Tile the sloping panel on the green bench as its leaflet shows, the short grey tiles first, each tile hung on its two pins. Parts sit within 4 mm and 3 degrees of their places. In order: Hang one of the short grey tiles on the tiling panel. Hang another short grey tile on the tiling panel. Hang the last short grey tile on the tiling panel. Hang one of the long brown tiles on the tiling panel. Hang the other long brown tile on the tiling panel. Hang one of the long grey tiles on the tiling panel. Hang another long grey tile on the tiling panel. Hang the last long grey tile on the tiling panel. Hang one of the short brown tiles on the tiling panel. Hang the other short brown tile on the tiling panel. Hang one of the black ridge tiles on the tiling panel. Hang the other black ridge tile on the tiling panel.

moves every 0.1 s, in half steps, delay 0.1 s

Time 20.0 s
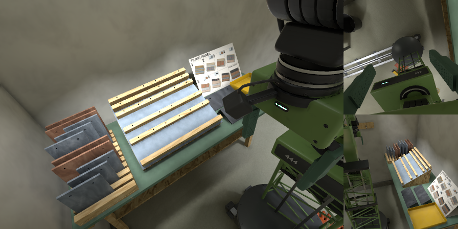C541 R534568291500600500460500591104e601416320

hold
R495498497499500502500
R476492481497498505500
R445482456494494513500
R415472430490492520500
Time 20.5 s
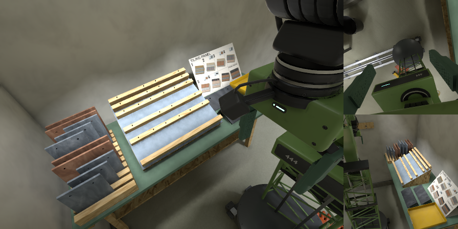C541 R528566287496600498458500591104e600416319

R398460408486490527500
R397452400484490529500
R407450400484490527500
R425456416487492524500
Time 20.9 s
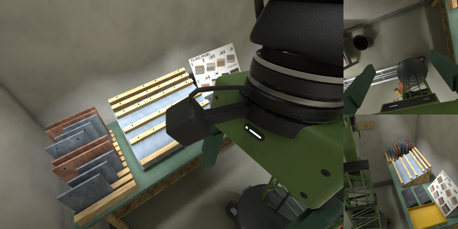C541 R507557266477597487451500587104e595416315

R454468442491494516500
R478484473494496509500
hold
hold
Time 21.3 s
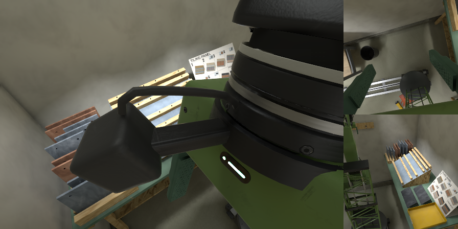C541 R500553259471594483449500586104e593417314

R501500498500500500500
hold
R500506500
R500518500e500518500
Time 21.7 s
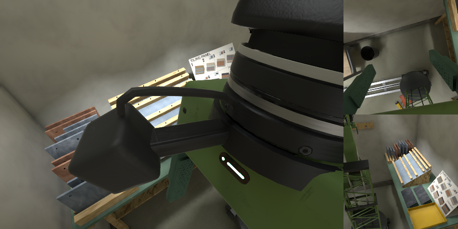C541 R500553259471594483449500586104e593417314

R500534500e502536501
R500546500e500544500
R500550500e495542497
R500548500e495542497
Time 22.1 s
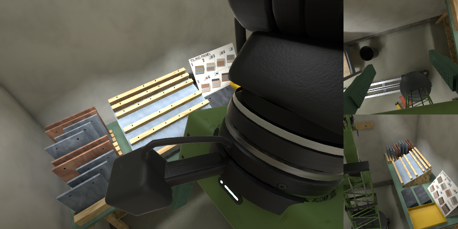C541 R500561259471594482449500586104e593423314

R500540500e500540500
R502538501e502540501
R500540500e502540501
R498540499e500542500
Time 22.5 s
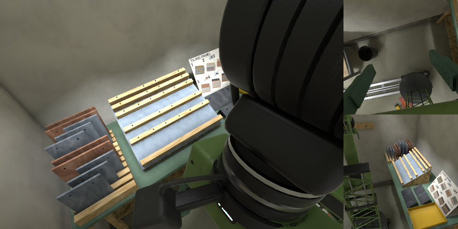C541 R500572258471594482449500586104e592434313

R500532500e505540503
R500520500e511532507
R500506500e507514504
hold
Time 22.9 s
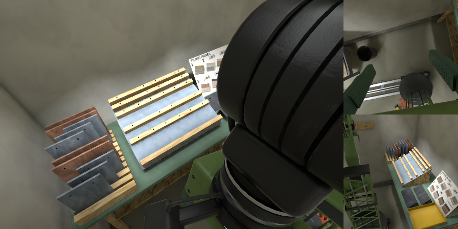C541 R500576259471594482449500586104e593440314

hold
hold
hold
B500500498
B500500490
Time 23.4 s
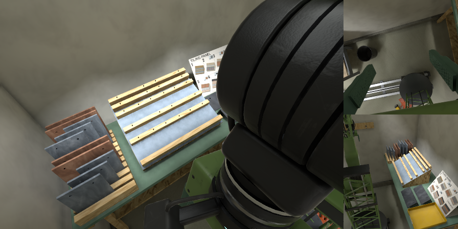C541 R500576259471594482449500586104e593440314

B500500479
B500500468
B500500458
B500500449
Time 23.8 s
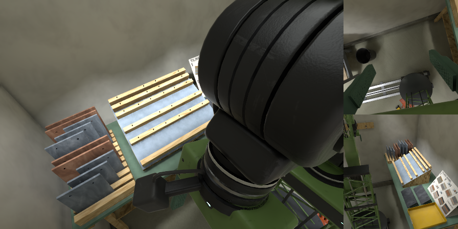C541 R495576268469594485455500589104e592440317

B500500441
B500500434
B500500428
B500500424
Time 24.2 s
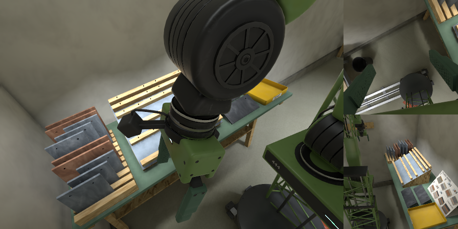C541 R485576293467594490472500596104e590440323

B500500422
B500500422
B500500423
B500500425
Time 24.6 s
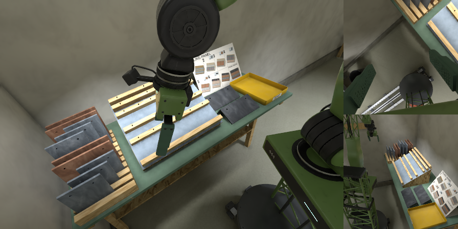C541 R480576326466594498496500600104e588440332

B500500429
B500500435
B500500442
B500500450
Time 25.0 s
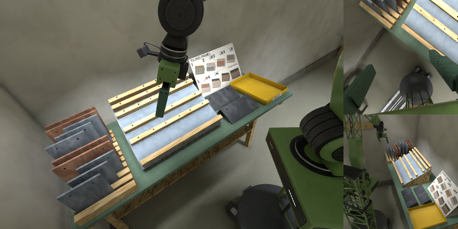C541 R482576356466594505517500599104e589440339

B500500459
B500500469
B500500480
B500500491
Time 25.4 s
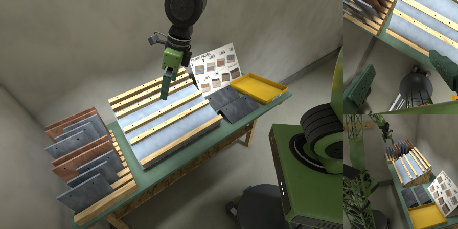C541 R486576372467594509528500596104e590440342

hold
hold
R486508492500496500460
R470518482502492499460
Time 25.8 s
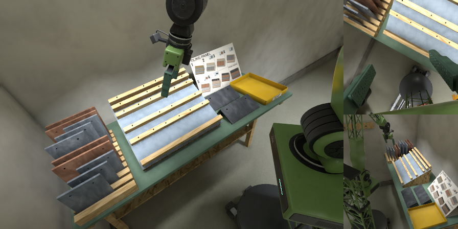C541 R486576373467594510529500596104e590440342

R448532471502486499460
R434540461502482499460
R425548457504480499460
R419550453504478499467
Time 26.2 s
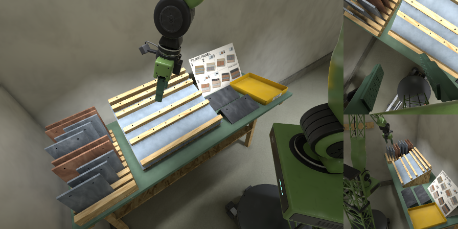C541 R474584366468594508518498598054e572443344

R420548451504478499500
R417550453504478499500
R418550451502476499500
R419550453502476499500
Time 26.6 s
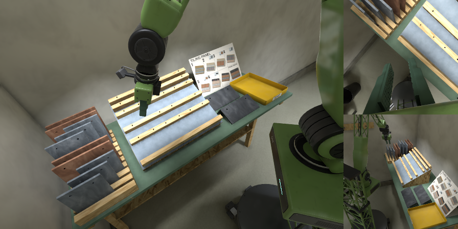C541 R456595356468594506501494600028e550450343

R419548453504478499500
R418548451504478499500
R418550451504478499500
R419550453504478499500
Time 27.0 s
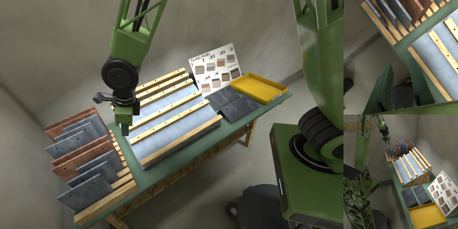C541 R440604347468595504486491599028e535456340

R419550453502478499500
R419550453502478499500
R419550453504478499500
R419548453504478499500
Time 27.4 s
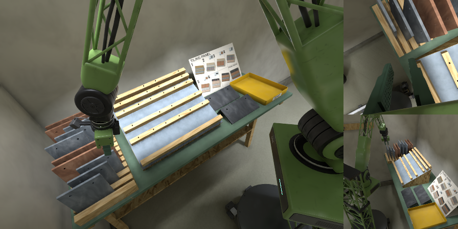C541 R423615336470595501469489595028e516466336

R423546454504478499500
R432542459502480501500
R448532469502486501500
R466520480502490501500
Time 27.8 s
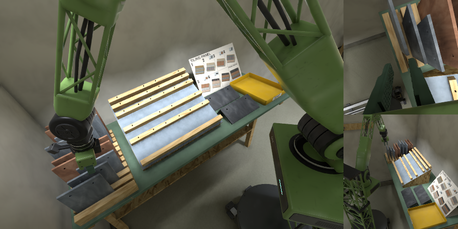C541 R405626326471596499453486587028e498480330

R484508490
R494502498
R499500502
hold
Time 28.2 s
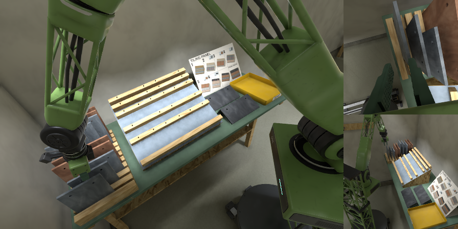C541 R401628324471596499450486586028e496481329

hold
hold
hold
R499500502
hold
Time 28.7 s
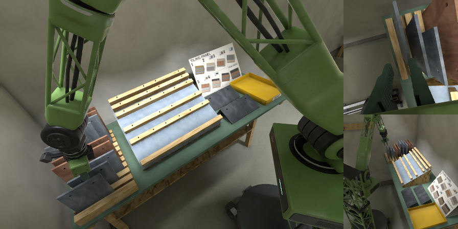C541 R401628324471596499450486586028e496481329

hold
hold
R490506499500500494500
R478512498500500485500
R462524496500500475500
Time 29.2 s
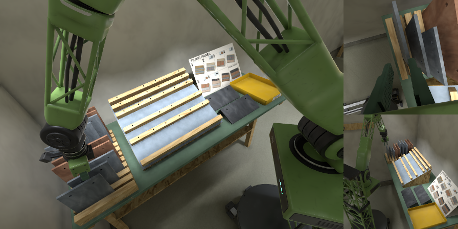C541 R401628324472596499450487586028e495482330

R452530495502500469500
R450546495502500469500
R457558497500500475500
R474562497500500485500
